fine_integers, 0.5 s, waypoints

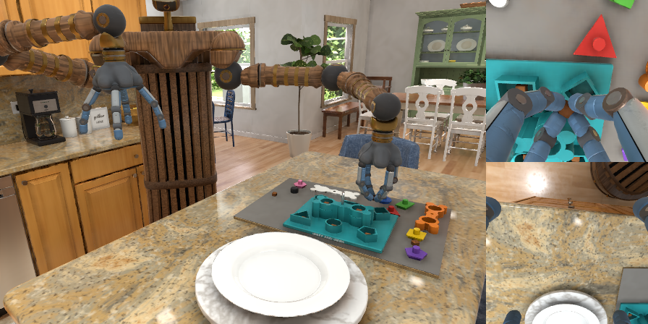R 570 -145 352, 0 0 -100, 0 100 0, 195, tips 0 -110 179, 109 0 179, 0 109 179, -109 0 179. L 697 608 101, -1 -1 -100, -3 100 -1, 13, tips 0 16 178, 17 0 178, -1 -16 178, -15 0 178. Base. Camera 1590 7 543, -93 18 -31, 20 98 -3
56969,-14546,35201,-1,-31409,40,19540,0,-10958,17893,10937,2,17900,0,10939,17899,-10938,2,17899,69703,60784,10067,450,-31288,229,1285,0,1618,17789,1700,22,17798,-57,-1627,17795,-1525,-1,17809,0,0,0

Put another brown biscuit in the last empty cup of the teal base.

56939,-14582,35259,4,-31403,13,19540,0,-10955,17894,10935,2,17900,0,10935,17900,-10935,2,17900,71563,62241,7074,561,-31365,-16,15,0,934,17411,643,-138,17284,57,-705,17194,-598,133,17339,28,-13,-3
